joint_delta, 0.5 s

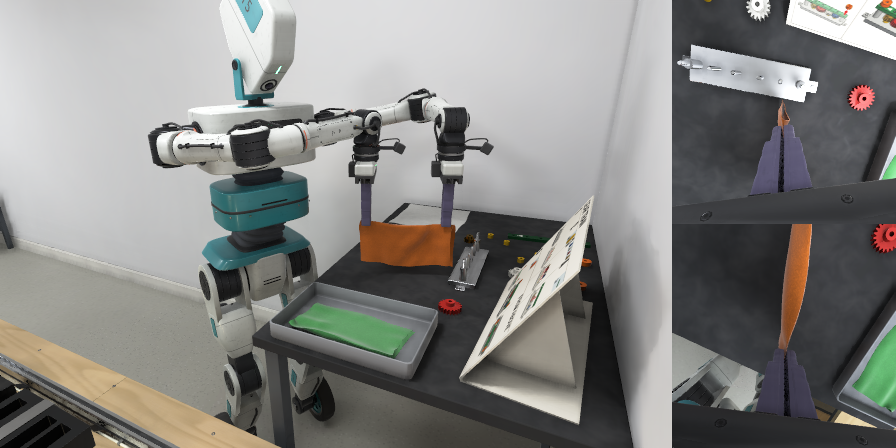R joints 94 -16 -85 75 93 -95 44, 355 163 161, 0 0 -100, 73 -68 0, 2. L joints 109 53 -108 91 -78 88 -97, 496 317 163, 0 0 -100, 74 -68 0, 2. Torso joints 395. Base. Camera 1164 -481 538, -78 52 -35, 57 82 -3

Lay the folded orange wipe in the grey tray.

R501498500499500499501498 L500502500503499498500499 B500500357
